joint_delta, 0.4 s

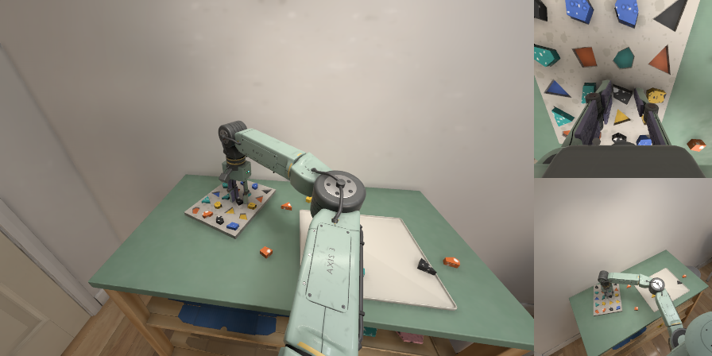R joints 21 103 -87 74 -79 96 -106, 804 176 38, 0 0 -100, -33 -94 0, 37. Torso joints 581. Base. Camera 245 10 491, 84 10 -54, 11 -99 0

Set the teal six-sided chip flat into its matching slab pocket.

R540517521539517514505505 B500500500
